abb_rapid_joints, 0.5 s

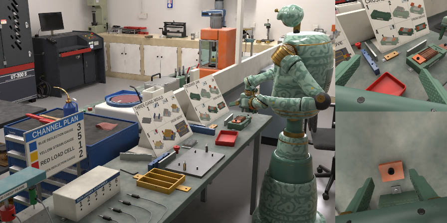R joints 40 39 -73 106 76 -100 3, 353 -172 853, 2 0 -100, -100 -3 -2, 66. L joints -51 16 25 138 101 -47 108, 263 265 1014, 78 -51 -35, -61 -75 -27, 110. Torso joints 436. Base. Camera -481 2400 1669, 47 -83 -29, -87 -49 -1
T_ROB_R: MoveAbsJ [40.3,39.1,-72.9,106.5,76.5,-99.8,2.5], vmax, fine, tool0;
T_ROB_R: g_MoveTo 65.8;
T_ROB_L: MoveAbsJ [-51.2,15.6,24.9,138.1,101.3,-47.5,108.1], vmax, fine, tool0;
T_ROB_L: g_MoveTo 110.0;
Set_torso [435.7];
Set_base [0.0,0.0,0.0];

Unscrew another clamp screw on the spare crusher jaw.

T_ROB_R: MoveAbsJ [40.6,58.2,-74.5,125.5,66.0,-94.5,-32.2], vmax, fine, tool0;
Set_base [0.1,0.0,0.0];
